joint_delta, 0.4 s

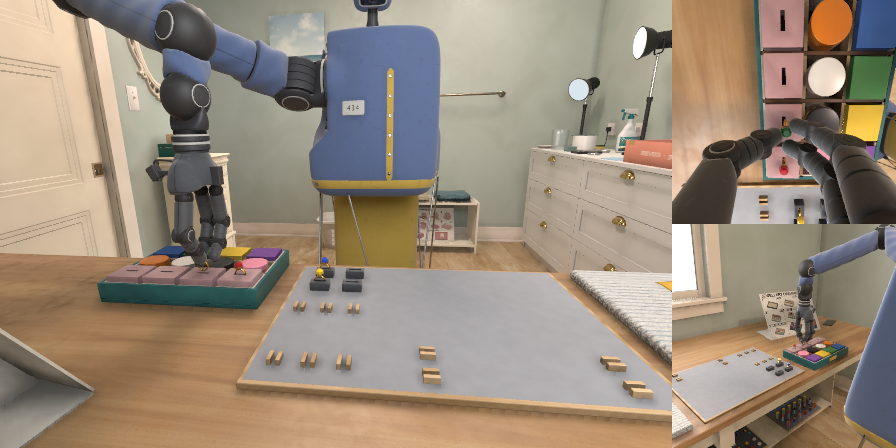R joints 117 44 -126 118 -68 9 -17, 670 -273 850, 0 -1 -100, -100 5 0, 3, tips 0 -13 177, 15 16 179, -15 9 177. Torso joints 588. Base. Camera 1246 64 1059, -95 -16 -26, -15 99 -2

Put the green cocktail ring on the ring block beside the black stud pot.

R497500499499501497500497t500504499i500494498m500500500 B500500500
